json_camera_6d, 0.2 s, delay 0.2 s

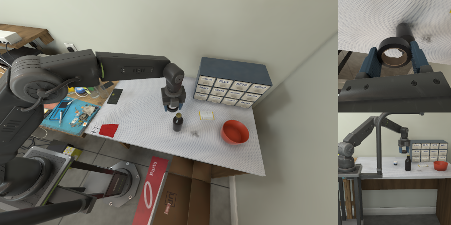R 17 -30 539, 0 54 84, 99 -13 8, 56. Camera 1373, 0 -54 -84
{"arm": {"position": [0.017, -0.030, 0.539], "rotation": [-0.152, -0.832, 0.534, 0.988, -0.128, 0.082], "gripper": 0.056}}

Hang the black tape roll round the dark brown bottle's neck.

{"arm": {"position": [0.050, -0.002, 0.521], "rotation": [-0.151, -0.831, 0.536, 0.989, -0.127, 0.082], "gripper": 0.040}}
